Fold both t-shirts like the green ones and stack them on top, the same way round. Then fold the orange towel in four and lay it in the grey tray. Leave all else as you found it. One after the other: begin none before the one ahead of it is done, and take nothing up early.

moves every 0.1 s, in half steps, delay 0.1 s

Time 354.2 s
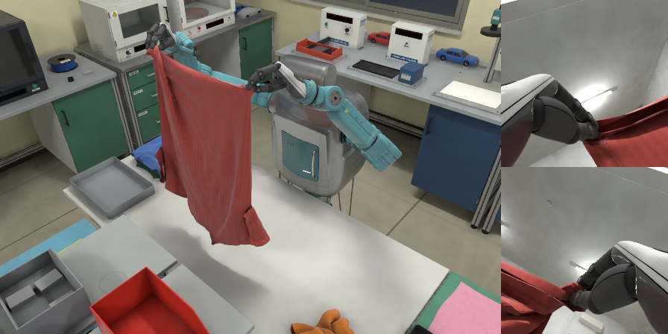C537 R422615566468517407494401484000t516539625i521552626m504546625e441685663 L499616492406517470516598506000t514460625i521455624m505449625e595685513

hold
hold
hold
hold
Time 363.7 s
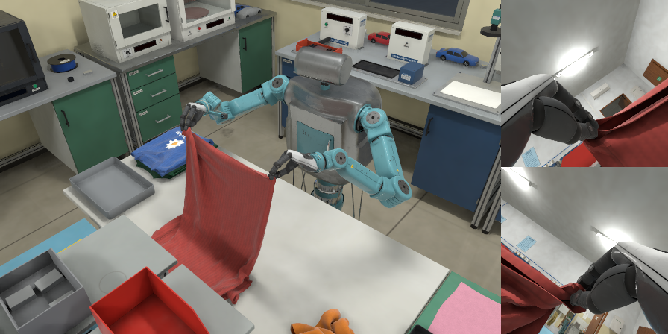C537 R435698580464544418482410460000t516539625i521552626m504546625e460744686 L512698506419544460539590519000t514460625i521455624m505449625e619742532

R476500476 L476498476 B483500500
R477500476 L478500474 B483499500
R476500474 L476500474 B483499500
R476500476 L476500474 B483500500
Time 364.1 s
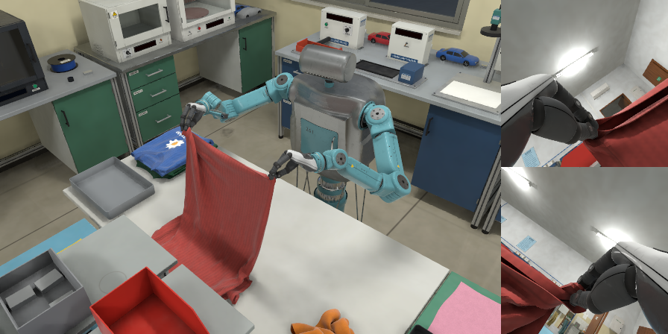C537 R435698580464544418483410459000t516539625i521552626m504546625e464742687 L512698506419544460539590519000t514460625i521455624m505449625e620740537

R477498476 L477500476 B483500500
R478500474 L478500474 B483500500
R476500476 L476500476 B483500500
R476500476 L477500476 B483500500
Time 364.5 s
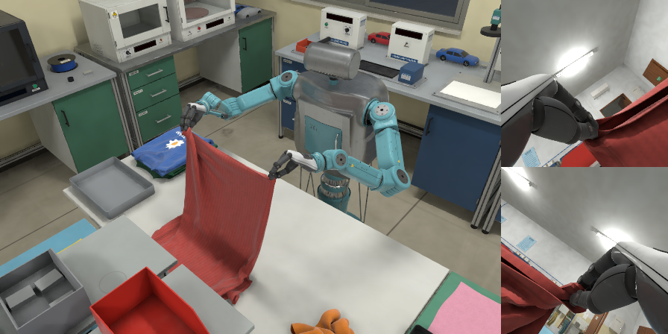C537 R435698580464544418482410459000t516539625i521552626m504546625e469739688 L512698506419544460539590519000t514460625i521455624m505449625e620738542

R477500476 L479500476 B483499500
R479498476 L479498476 B484499500
R477500478 L477500478 B485500500
R477500478 L477500476 B485500500
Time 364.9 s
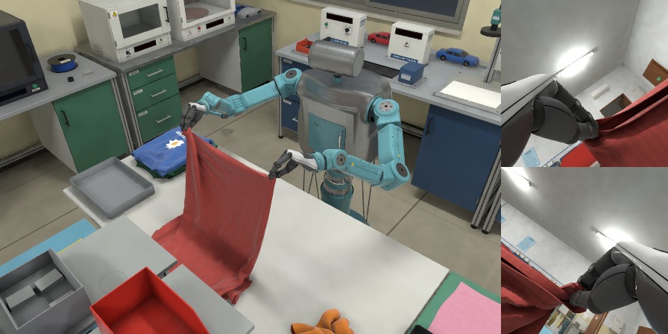C537 R435698580464544418483410460000t516539625i521552626m504546625e474736689 L512698506419544460539590519000t514460625i521455624m505449625e621735547

R479500476 L479500476 B485500500
R481498481 L481498479 B485500500
R481500481 L481500481 B486500500
R481500481 L481500479 B487499500
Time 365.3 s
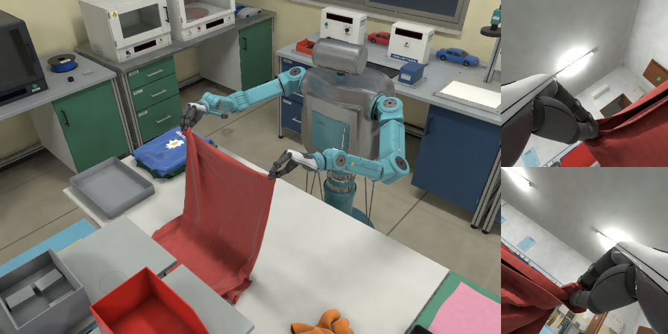C537 R435698580463544418482410460000t516539625i521552626m504546625e478732689 L512698506419544460539590519000t514460625i521455624m505449625e621731551

R483500481 L481500481 B488499500
R482500483 L482500483 B488500500
R484500483 L486500484 B488500500
R486498484 L488500484 B489500501
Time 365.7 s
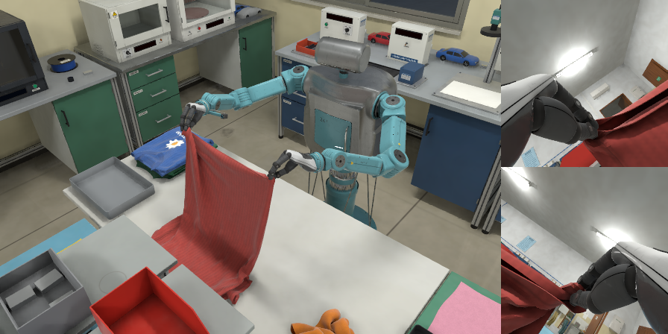C537 R435698580463544418482410460000t516539625i521552626m504546625e482728690 L512698506419544460539590519000t514460625i521455624m505449625e621727555

R486498486 L486500486 B490500501
R486500488 L486500486 B491500500
R488500488 L488500486 B492500500
R489500490 L490500488 B493500500
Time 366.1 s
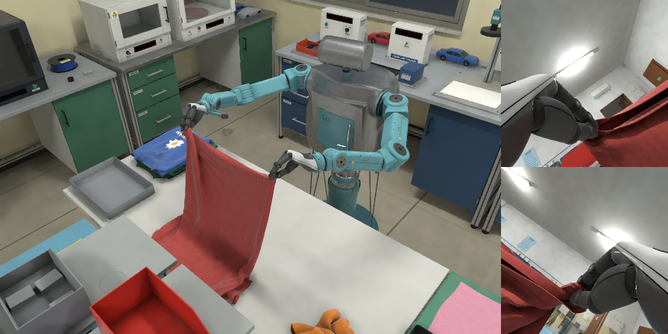C537 R435698580464544418483410460000t516539625i521552626m504546625e485723690 L512698506419544460539590519000t514460625i521455624m505449625e622722559

R489500490 L491498491 B493500500
R491500491 L491498491 B494500500
R493498493 L493500493 B495500500
R495500495 L495500493 B496500500
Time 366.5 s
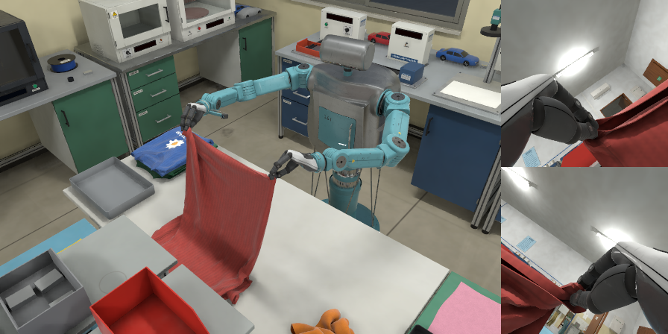C537 R435698580464544418483410460000t516539625i521552626m504546625e487718691 L512698506419543460539590519000t514460625i521455624m505449625e622718561

R494500497 L495500495 B497500500
R496500497 L496498497 B498500500
L498500498 B498500500
R498500498
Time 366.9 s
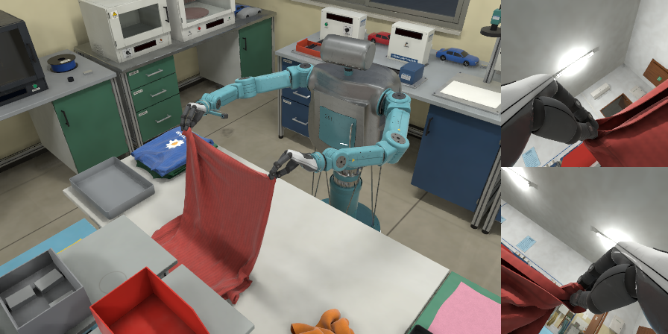C537 R435698580463544418483410460000t516539625i521552626m504546625e488714691 L512698506419544460539590519000t514460625i521455624m505449625e622715562

hold
hold
R500502500
hold
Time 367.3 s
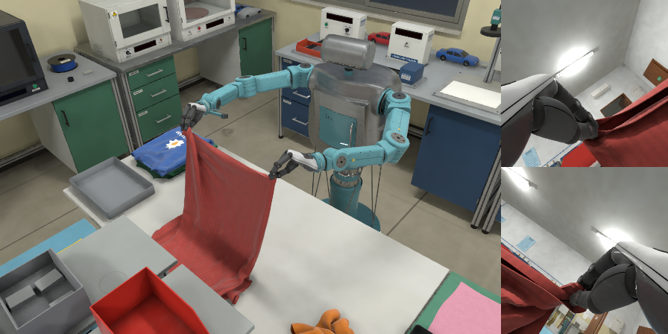C537 R435698580463544418482410460000t516539625i521552626m504546625e488713691 L512698506419544460539590519000t514460625i521455624m505449625e622715563

hold
R500500500
hold
hold
R512510504502498498500e500540502 L505510509500500498500
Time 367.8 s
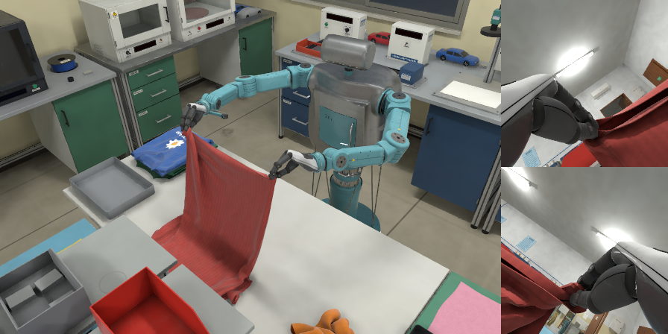C537 R435698580464544418483410460000t516539625i521552626m504546625e488712692 L512698506419544460539590519000t514460625i521455624m505449625e622715563

R516518513 L512518514
R513526522504502499500 L518524515503500496500
R518528529504502499500 L523528524503502494500
R525536534505500497500 L528538529503502494500
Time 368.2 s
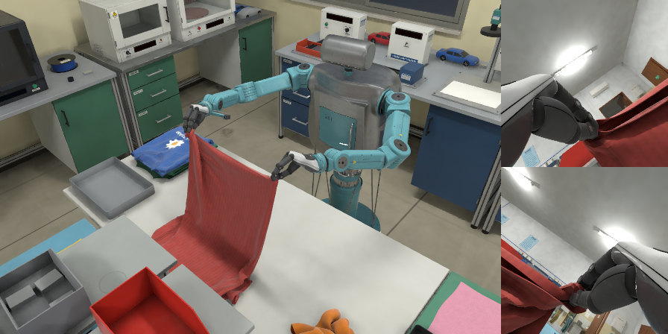C537 R438701582464546419482411458000t516539625i521552626m504546625e488723693 L514701508420545461541589520000t514460625i521455624m505449625e624722562

R529542535507500497500 L531544531503500494500
R533548536507500497500 L535548536503500492500
R536554538509500495500 L536552538504500490500
R540556541509500495500 L538556539506500491500
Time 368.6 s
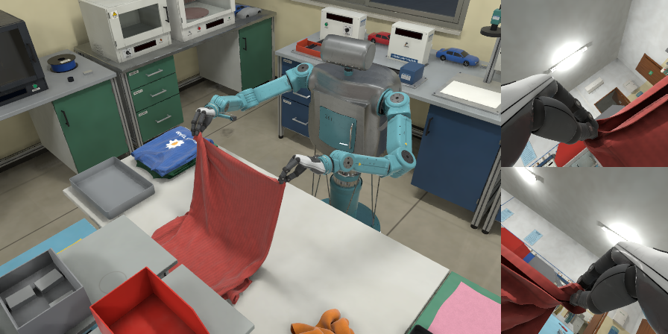C537 R444710590465550421480414454000t516539625i521552626m504546625e489736701 L521711515422550462545587522000t514460625i521455624m505449625e632734563

R540560541511500496500 L540562541506500489500
R542564539511500494500 L540564543506500489500
R542566541511500494500 L541566545506502489500
R544568543513498496500 L541568545506502489500
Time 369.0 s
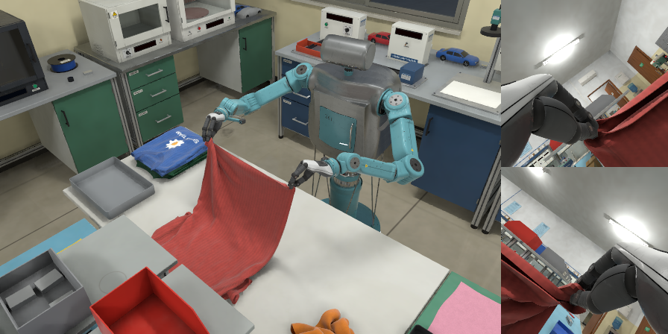C537 R452723599466557425476418448000t516539625i521552626m504546625e491747710 L530724524426557464551582525000t514460625i521455624m505449625e642744565

R544570543513498496500 L544570543506500487500
R544570543511500494500 L544570543506500487500
R544572543513500494500 L543572545506500489500
R544572543513500494500 L543574545506500489500
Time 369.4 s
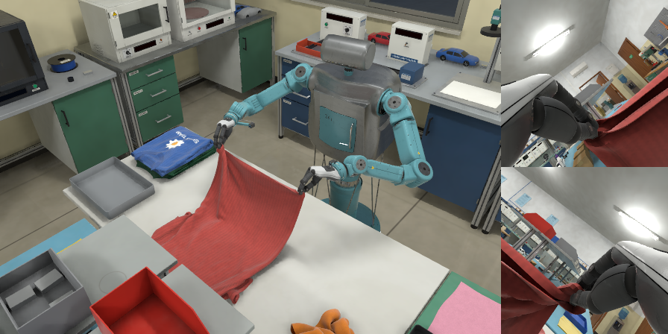C537 R462739608469565430474424441000t516539625i521552626m504546625e495754722 L539739534432565467558576529000t514460625i521455624m505449625e653751569

R543574545513500494500 L541572545506500487500
R544574543513500494500 L542572543506500485500
R542572543515500492500 L542572543506500485500
R542570541515498492500 L540572543506500485500
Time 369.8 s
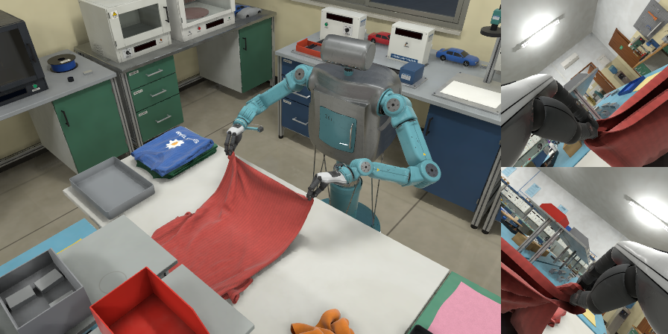C537 R471755618471572437471431434000t516539625i521552626m504546625e501760733 L549755543438572469565569532000t514460625i521455624m505449625e664757574

R540568539513498494500 L538568541506500487500
R538566539513500494500 L538566539506500487500
R537564536513500494500 L536564538506502487500
R535564536513500494500 L535562536506502489500
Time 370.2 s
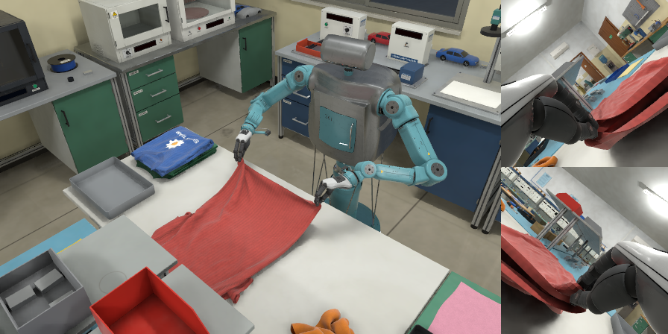C537 R480770627475579444468439428000t516539625i521552626m504546625e506762742 L557770552445579473571561535000t514460625i521455624m505449625e672760580

R535558534511500496500 L533558536506500489500e529502519
R533552534511500496500 L531554533506500489500e527500519
R531546531511500496500 L531546533506500489500e525500518
R530542529511500496500 L529542531506500491500e523500518
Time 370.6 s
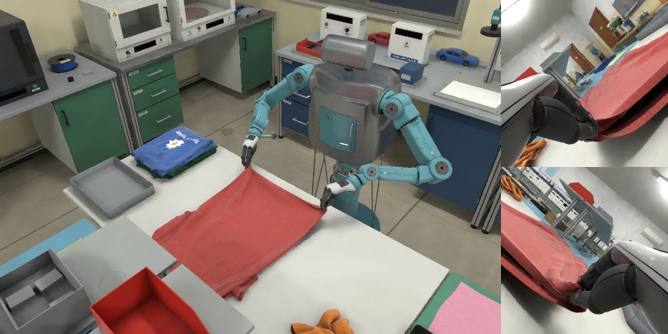C537 R488782635478584451466446423000t516539625i521552626m504546625e512764749 L565782560452584477576553537000t514460625i521455624m505449625e679760585

R528536527509500495500 L528536529504500490500e522500516
R524528524507500495500 L523528524503500492500e518500513
R514516514 L514514514e511500506
Le504498501
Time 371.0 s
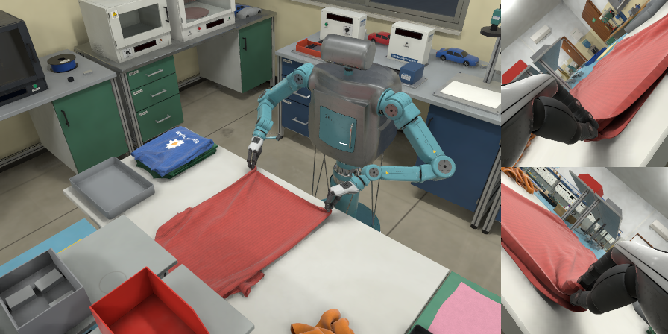C537 R494790641481588456464452420000t516539625i521552626m504546625e516764754 L571790567457588479579547538000t514460625i521455624m505449625e684761588

R500500500502500500500
hold
hold
hold
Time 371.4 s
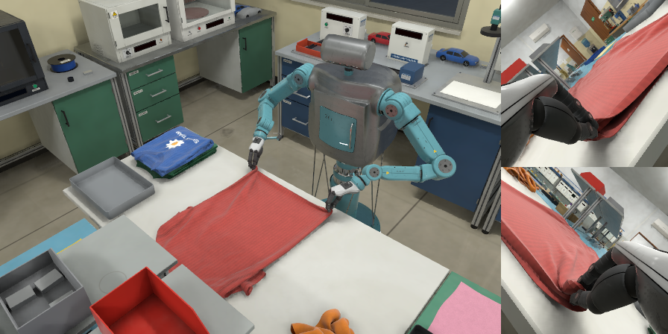C537 R494791642481588457464453419000t516539625i521552626m504546625e516764755 L571791567458588480579547539000t514460625i521455624m505449625e684760588

hold
R507504509 L507504507500500498500
R514506516 L516508515
R519508523502500498500 L523510520500500498500
R518508525504500499500 L525510522503500496500
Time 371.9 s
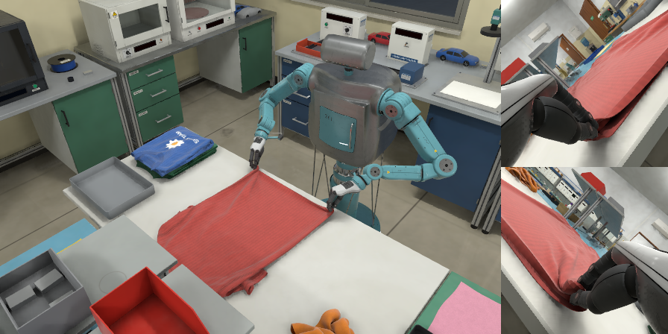C537 R496792644481589457464453419000t516539625i521552626m504546625e517764756 L573792569459589480580546539000t514460625i521455624m505449625e685760589

R517510523504500499500 L523510520
R515508519 L520508517
R508506511 L513504510500500498500
R503502505
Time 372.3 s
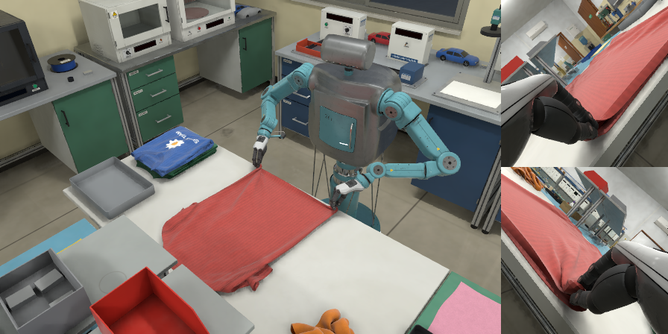C537 R499794649482590459463456418000t516539625i521552626m504546625e520762761 L578794573460590481581545539000t514460625i521455624m505449625e690759592

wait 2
L500500502
Rt503532484
Rt502523489i499485493m500497496 Lt504475488i499509495m499505496
Rt500501497i500506499m500513500 Lt502499497i501490501m499490499
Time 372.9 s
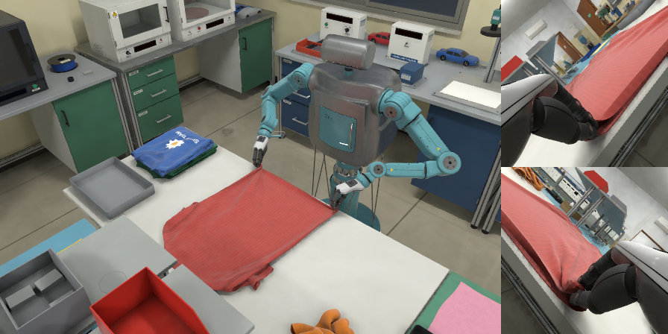C537 R500794649482590459463456418000t516539625i521552626m504546625e520762761 L578794573461590481581544539000t514460625i521455624m505449625e690759592

Rt499481500i500517500m500525502 Lt501520500i501473502m499479500
Rt498476500i499524499m500528501 Lt501526501i500474502m500476500
Rt499476501i499522500m500520500 Lt501525501i499478501
Rt500489500i500512500m500510499 Lt500512499m500492500
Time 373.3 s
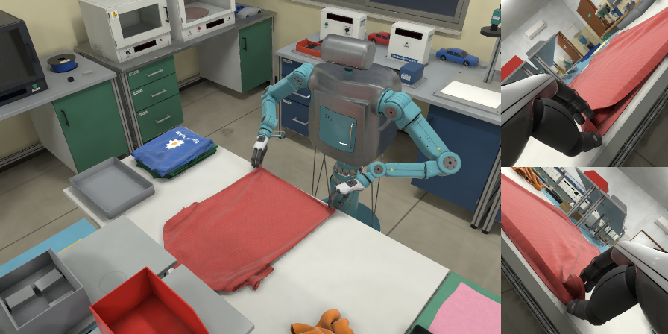C537 R500794649482590459463456418032t515523624i521570625m504571626e520762761 L578794573461590481581544539033t515477625i523430626m504427625e690759592

Rt500497500i500503500 Lt500503499i499495499
Rm500501500
hold
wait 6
R497480506504500499500 L507480497503500496500
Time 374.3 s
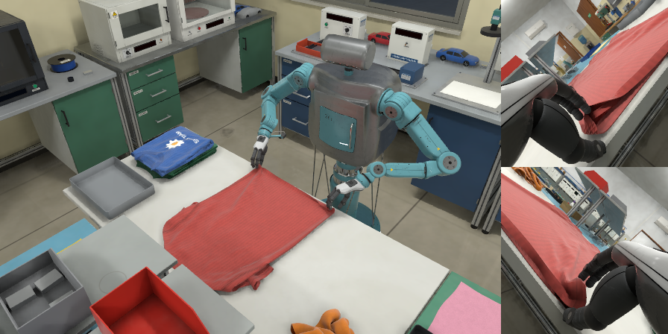C537 R500794649482590459463456418045t515516624i521577625m504577625e520762761 L578794573461590481581544539045t515483624i522423625m504423625e690759592

R494458511509500495500e457456505 L513456492503498494500
R488440512513504492500 L512440486506494489500
R480432509518510491500 L507432479511490482500
R469422501522514489500 L501422470514486478500
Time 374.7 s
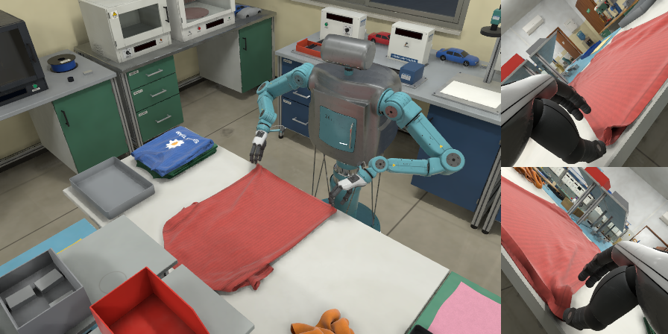C537 R498786651484592465461462416045t515516624i521577625m504577625e513755761 L580786572465592482582539542045t515483624i522423625m504423625e690752587

R462418494527516486500 L496418463514484476500
R457418491527516484500 L491418458516484474500
R453422488525518484500 L487422453518482475500
R448426484523518483500 L484426447518482477500
